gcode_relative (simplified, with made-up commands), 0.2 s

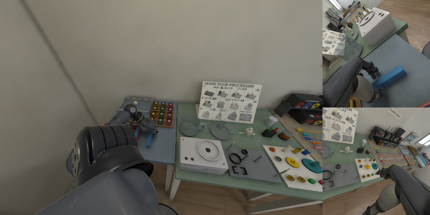R 542 -155 352, 0 0 -100, 100 0 0, 96, tips 15 -12 123, 21 106 124, 4 106 125, -13 107 122, -28 104 102. L 287 457 46, 0 0 -100, -72 69 0, 30, tips 15 -24 124, 24 -69 125, 7 -69 125, -10 -40 66, -22 -39 59. Base. Head 54 41. Camera 99 68 660, 44 61 -66, 81 -59 0

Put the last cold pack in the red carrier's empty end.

T2 G91 G1 X0.0 Y0.0 Z0.0 A0.0 B0.0 C0.0 S19.9
T2 M100 (thumb) -0.1 -2.6 0.0
T2 M100 (index) 0.0 2.5 0.0
T2 M100 (middle) 0.0 2.5 0.0
